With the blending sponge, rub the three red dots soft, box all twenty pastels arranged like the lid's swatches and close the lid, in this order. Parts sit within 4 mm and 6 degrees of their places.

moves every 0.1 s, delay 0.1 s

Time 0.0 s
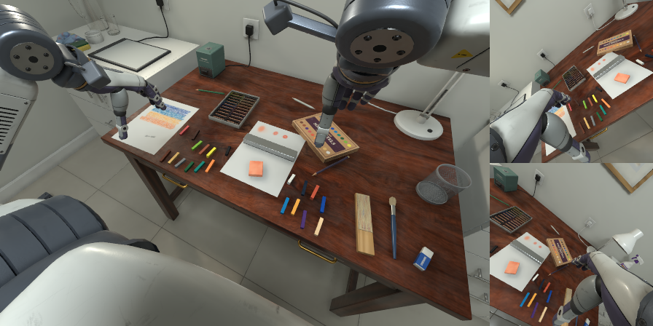C551 R535561325500600500548500588096t515488623i521606624m504606625r487607622l472604602e600517269 L439578348500600500452500412096t515512623i521394624m504394625r487393622l472396602e375581289

hold
B500503497
B500511490
B500522480
B500533470
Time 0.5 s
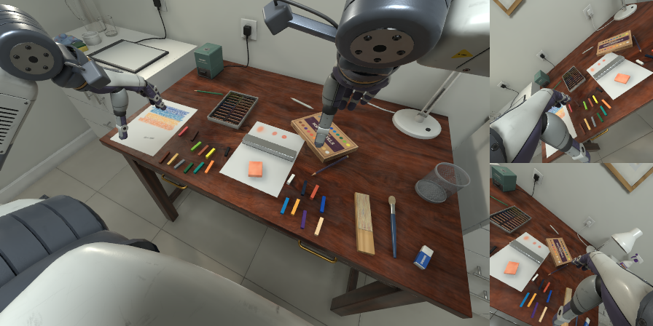C551 R535561325500600500548500588096t515488623i521606624m504606625r487607622l472604602e599517270 L439578348499600500452500412096t515512623i521394624m504394625r487393622l472396602e374581289

B499543462
B497552454
B495559447
B492565441
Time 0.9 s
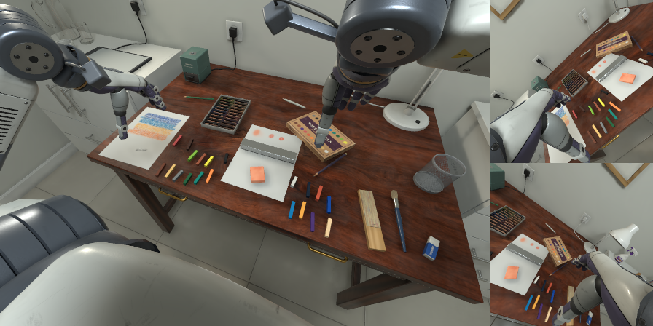C551 R535561325500600500548500588096t515488623i521606624m504606625r487607622l472604602e600517270 L439578348499600500452500412096t515512623i521394624m504394625r487393622l472396602e375581289

B489567440
B486568439
B484566439
B481563441
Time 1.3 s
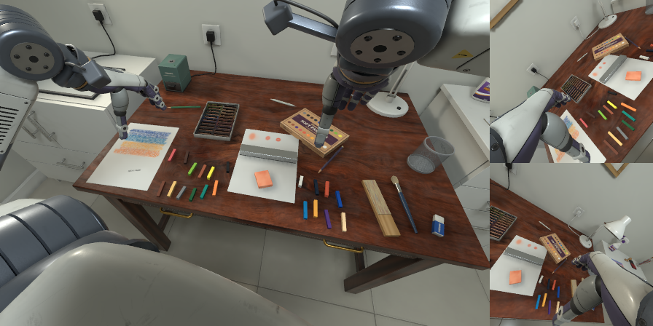C551 R535561325500600500548500588096t515488623i521606624m504606625r487607622l472604602e603517271 L439578348500600500452500412096t515512623i521394624m504394625r487393622l472396602e377581286

B480558445
B480550452
B481542458
B484532467
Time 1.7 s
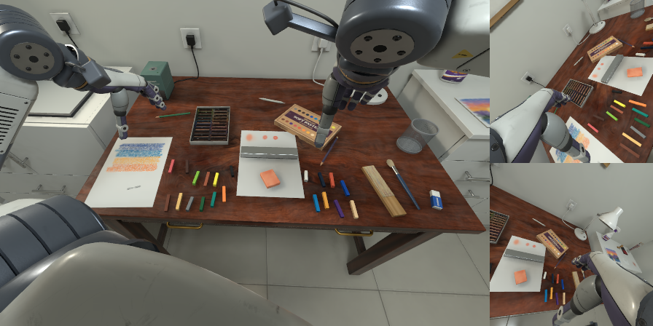C551 R536561325500600500548500588096t515488623i521606624m504606625r487607622l472604602e602517271 L439578348500600500452500412096t515512623i521394624m504394625r487393622l472396602e377581287

B488523475
B493513486
hold
hold
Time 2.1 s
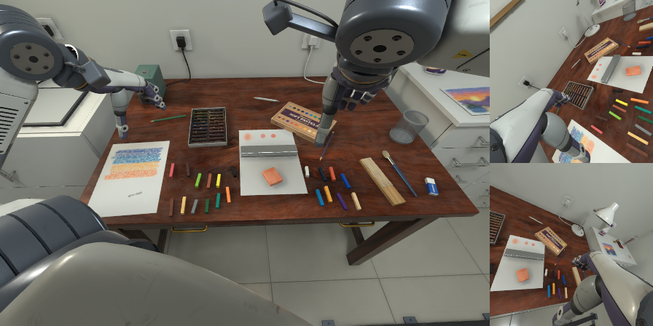C551 R536561325500600500548500588096t515488623i521606624m504606625r487607622l472604602e601517270 L439578348500600500452500412096t515512623i521394624m504394625r487393622l472396602e376581289

hold
hold
hold
Lt500497501i500503501m500504500r500504500l500502501
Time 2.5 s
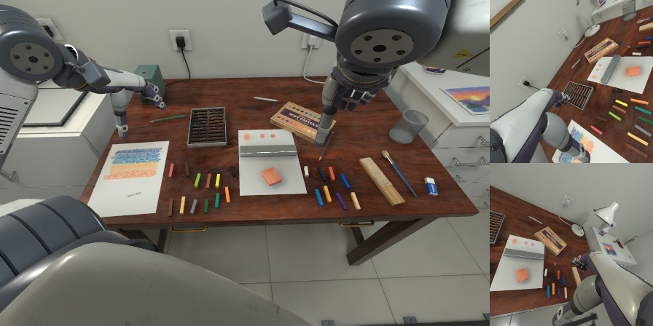C551 R535561325500600500548500588096t515488623i521606624m504606625r487607622l472604602e600517270 L439578348500600500452500412096t515512623i521394624m504394625r487393622l472396602e375581289

Lt499490501i501501500m500514501r500511502l500511505
Lm499514501r500511502l496512506
Lt499490500i500502500m498509502r500510501l497512505
Lt501490500i500505501m499514499r500506500l497513504
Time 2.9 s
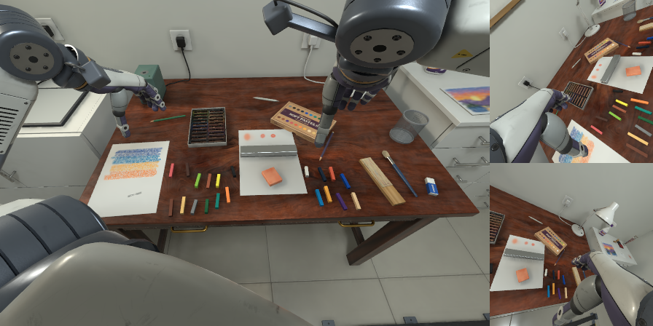C551 R535561325500600500548500588096t515488623i521606624m504606625r487607622l472604602e600517269 L439578348500600500452500412085t514501624i522396625m503407627r488405623l469408608e375581289

Lt501492500i500507501m500514499r500504499l498513503
Li500506501m501514498r500504499l499513502
Li500506501m501513497r500504499l500513501
Li499506500m501513496r500503499l502512501
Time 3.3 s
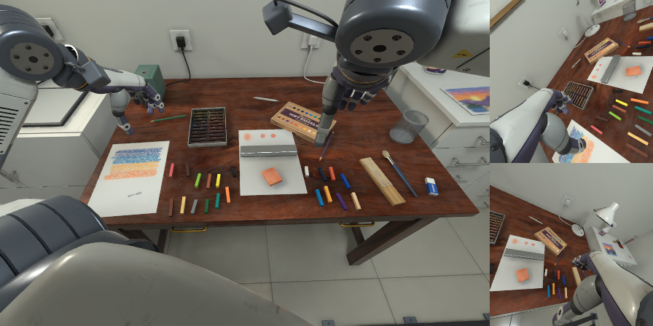C551 R535561325500600500548500588096t515488623i521606624m504606625r487607622l472604602e600517269 L439578348500600500452500412066t515494624i522404626m503422625r488410622l467422611e375581289

Lm501513496l503512500
Li500504500m500512495l504511499
Li500504500m500512495l504511498
Li500504500m500511494l504511498
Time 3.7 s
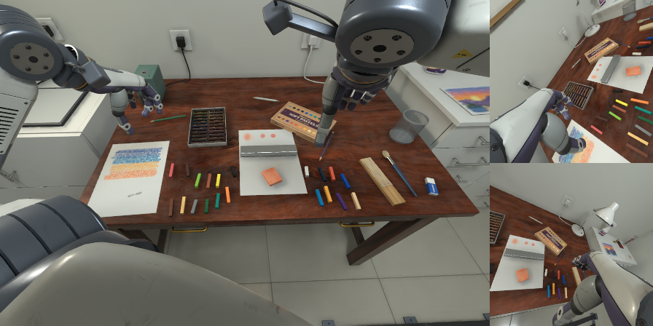C551 R535561325500600500548500588096t515488623i521606624m504606625r487607622l472604602e600517269 L439578348500600500452500412054t515493624i521410626m504439619r488412622l471437611e375581289

Lm501510494l504510497
L501501500m501509495l505510496
L503501501500501499500m501508496l505510496
L505502502m500508496l504510495e502503503
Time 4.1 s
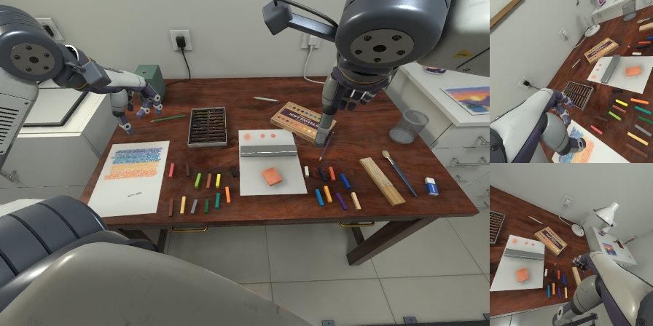C551 R535561325500600500548500588096t515488623i521606624m504606625r487607622l472604602e600517269 L440579348500600500452500412046t515493624i521413626m505453612r488412622l477452606e375581289

L508503504499501498500m500508496l503509495e503504506
L510505504499501497500m500506497e504505506
L513506505499502496500m500504498l502503497e505506506
L515506505499503496500l501502497e506507508
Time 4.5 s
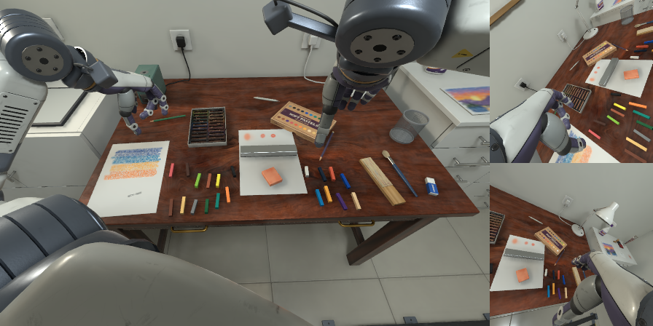C551 R535561325500600500548500588096t515488623i521606624m504606625r487607622l472604602e600517269 L443580349503600499450501413042t515493624i521413626m505460608r488412622l480461602e376582291

L518507506499503496500e507507510
L520508506499504495500l500502497e508507510
L523508507499504495500l500502497e509508512
L525508507499504495500l500502497e511508514
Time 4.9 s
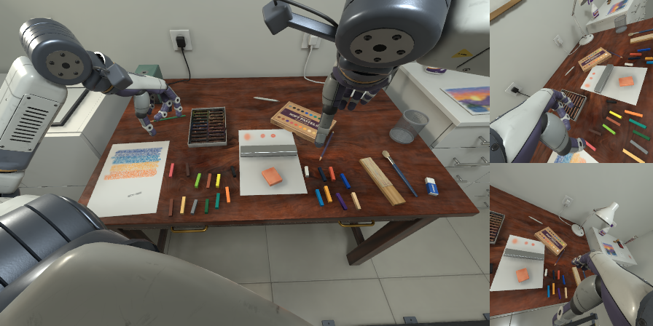C551 R535561325500600500548500588096t515488623i521606624m504606625r487607622l472604602e600517269 L451583351509600497446502416041t515493624i521413626m505461607r488412622l481463598e379585294

L528508506498505495500l501502497e512508516
L531508506498506494500l501502497e512507516
L533508505499506495500l501502497e513506517
L535508504499506495500l501501497e514505518
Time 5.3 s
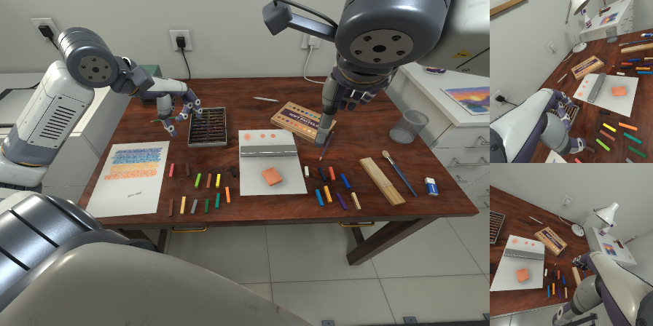C551 R535561325500600500548500588096t515488623i521606624m504606625r487607622l472604602e600517269 L462586354515599494441504420041t515493624i521413626m505461607r488412622l482466594e383588300

L536508503499506495500l501501497e515504519
L537508502499507496500l501500497e515503520
L539507501500507496500l501501497
L539506500500507497500l500501497
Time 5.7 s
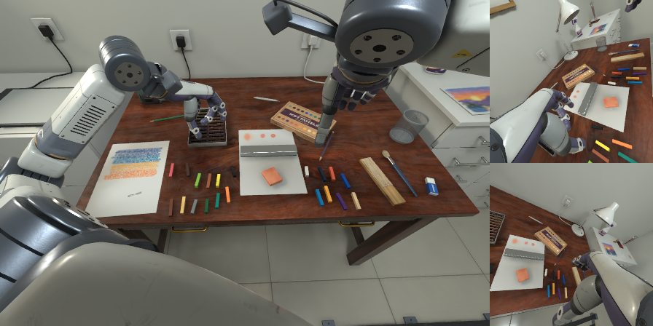C551 R535561325500600500548500588096t515488623i521606624m504606625r487607622l472604602e600517269 L479590355520597490433507426041t515493624i521413626m505461607r488412622l483467590e391589311

L539507498500508498500l500501497e516497521
L539508497500508498500l500500497e515494521
L537508496501508499500l500500497e515492520
L535508495501507500500l500500497e515492520
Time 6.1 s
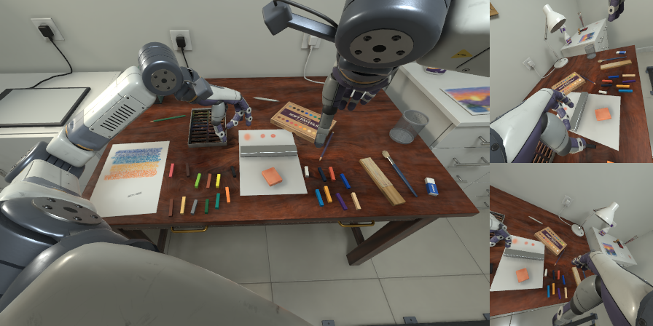C551 R535561325500600500548500588096t515488623i521606624m504606625r487607622l472604602e600517269 L495593354521597488425508434041t515493624i521413626m505461607r488412622l483468586e397587319

L533508495501507500500l500501496e515489520
L531510495501507501500e514488519
L529510495502507501500l500500496e514485518
L526510494503506502500l500500497e512485516
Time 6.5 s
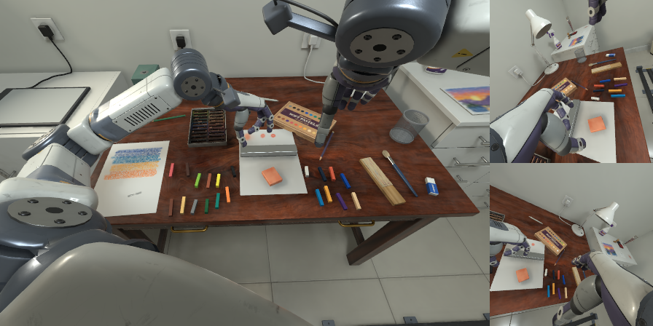C551 R535561325500600500548500588096t515488623i521606624m504606625r487607622l472604602e600517269 L506596352519597488420508441041t515493624i521413626m505461607r488412622l483469582e402584325

L522511495503505503500l500500497e511485515
L519511496503505503500l500500497e511483514
L516511497503505503500l500500497e510482513
L513511498503504504500l500500497e509482512
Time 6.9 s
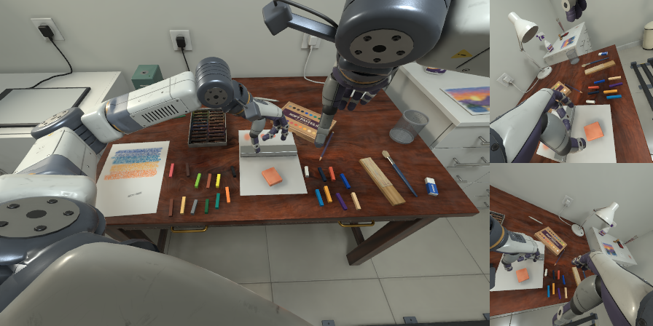C551 R535561325500600500548500588096t515488623i521606624m504606625r487607622l472604602e600517269 L515600350514599490415507448041t515493624i521413626m505461607r488412622l483469577e407577332

L510512499503503504500l500499497e510481511
L508511500503503504500l500499497e507483509
L506510501503503504500l500499497e506483508
L504509502503503503500e506486506
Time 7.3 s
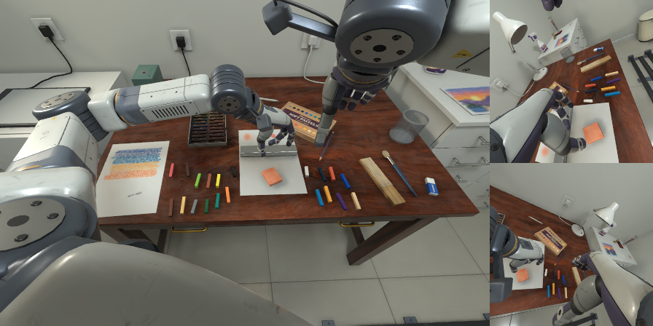C551 R535561325500600500548500588096t515488623i521606624m504606625r487607622l472604602e600517269 L519605350508600494412504452041t515493624i521413626m505461607r488412622l483468574e411570336

L503508502503502503500l500500499e503487505
L501508502502501503500e505486505
L500507503502501503500e504488504
L499506504502501503500e502490503
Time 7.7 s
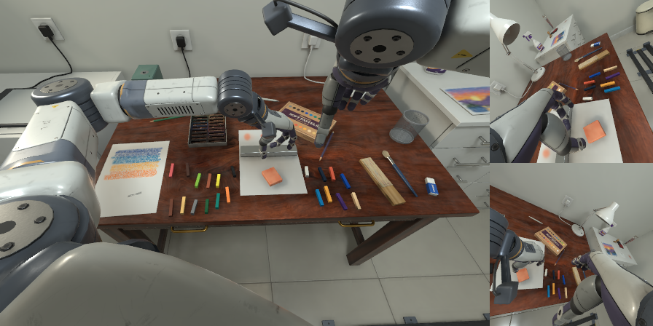C551 R535561325500600500548500588096t515488623i521606624m504606625r487607622l472604602e600517269 L519608351503600497411502454041t515493624i521413626m505461607r488412622l483468572e413564339

L499505503e502492502
L499504502501500501500e501494501
L500502501501500501500e500496501
Le501497501
